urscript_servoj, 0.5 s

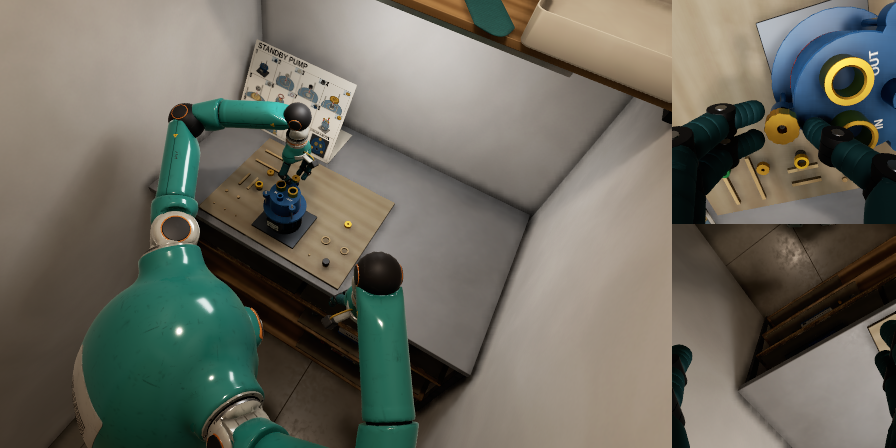R joints -5 140 77 104 -39 104 154, 325 -180 358, 0 0 -100, 0 100 0, 126, tips 0 -75 146, 12 74 147, -12 74 147. L joints 103 94 -60 105 -74 100 -130, 465 358 186, 0 0 -100, -98 -20 0, 26, tips 0 22 146, 12 -21 146, -12 -21 147. Torso joints 400. Base. Camera 72 -377 1145, 36 45 -82, 87 -49 11
servoj([-0.0940, 2.4484, 1.3355, 1.8154, -0.6757, 1.8125, 2.6896]) # right
rq_move(0) # right
set_thumb([0.000, -0.075, 0.146]) # right
set_index([0.012, 0.074, 0.147]) # right
set_middle([-0.012, 0.074, 0.147]) # right
servoj([1.8026, 1.6371, -1.0469, 1.8307, -1.2921, 1.7505, -2.2683]) # left
rq_move(202) # left
set_thumb([0.000, 0.022, 0.146]) # left
set_index([0.012, -0.021, 0.146]) # left
set_middle([-0.012, -0.021, 0.147]) # left
set_torso([0.400])
set_base([0.000, 0.000, 0.0000])

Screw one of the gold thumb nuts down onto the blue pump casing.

servoj([-0.0928, 2.4488, 1.3362, 1.8137, -0.6754, 1.8140, 2.6897]) # right
servoj([1.8434, 1.6316, -1.0932, 1.8268, -1.2909, 1.7448, -1.1502]) # left
set_base([0.000, 0.000, -0.0001])
